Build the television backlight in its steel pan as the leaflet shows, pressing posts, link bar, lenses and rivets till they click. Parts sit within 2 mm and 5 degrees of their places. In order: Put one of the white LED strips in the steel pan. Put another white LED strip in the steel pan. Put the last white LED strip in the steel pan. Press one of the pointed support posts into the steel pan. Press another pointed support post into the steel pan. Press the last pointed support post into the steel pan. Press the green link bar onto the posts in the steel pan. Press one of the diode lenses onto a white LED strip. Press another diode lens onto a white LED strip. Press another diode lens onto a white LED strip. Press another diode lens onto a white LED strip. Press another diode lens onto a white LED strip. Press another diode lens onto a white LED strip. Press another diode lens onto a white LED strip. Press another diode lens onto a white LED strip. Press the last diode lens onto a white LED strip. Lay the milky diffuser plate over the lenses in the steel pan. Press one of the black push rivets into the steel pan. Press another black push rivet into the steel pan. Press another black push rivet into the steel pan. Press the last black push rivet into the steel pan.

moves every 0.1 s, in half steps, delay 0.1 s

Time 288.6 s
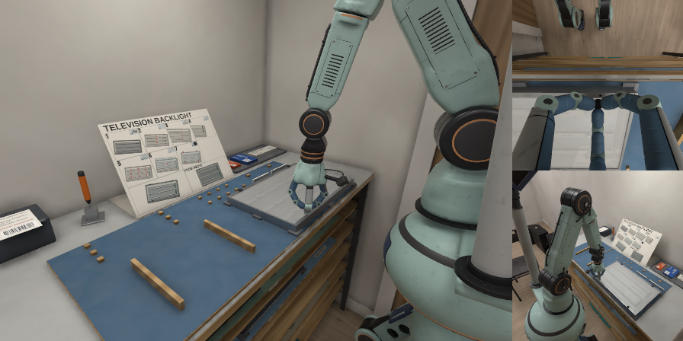C522 R535595415499600501407499463010t500488632i512507633m489506633e564451404

R500500500498500499500
hold
hold
hold
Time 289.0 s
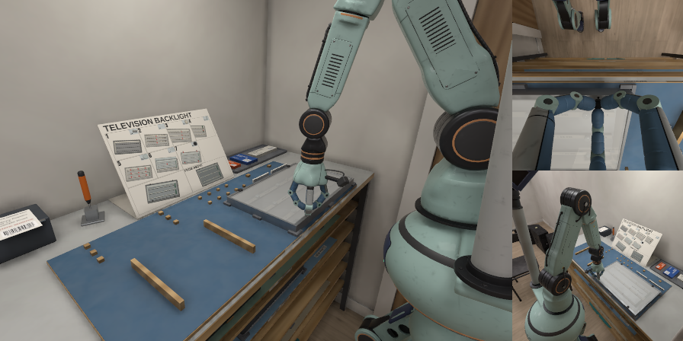C522 R536595414499600500407500463010t500488632i512507633m489506633e564451404

hold
R500508500
R500514500
R497514500
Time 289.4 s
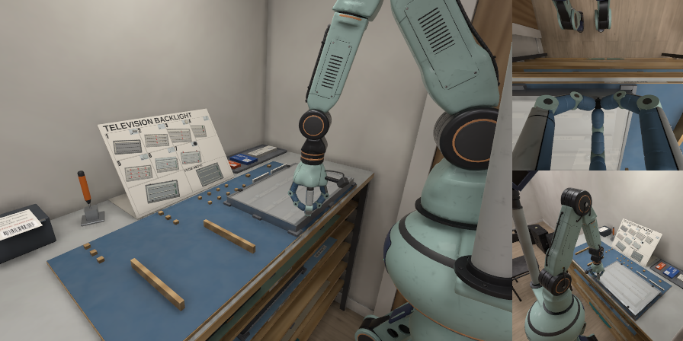C522 R536597414500600500407500463010t500488632i512507633m489506633e563451404

R499510502
R500508500
R500508500t500509493i483494488m514491488
hold
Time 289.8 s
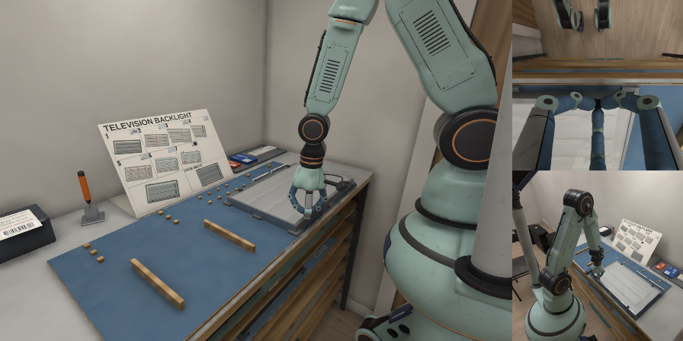C522 R535599415500600500407500463010t500488632i512507633m489506633e560454405

hold
hold
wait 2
R500504500
R500508500
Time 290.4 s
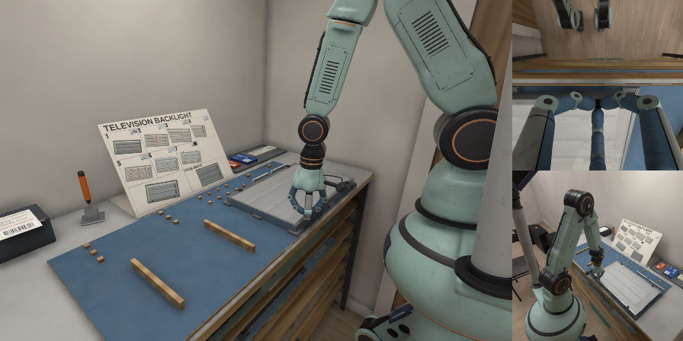C522 R535599415499600500407500463010t500488632i512507633m489506633e560454405

R500510500
R500516500
R500522500
R502524501i485492490
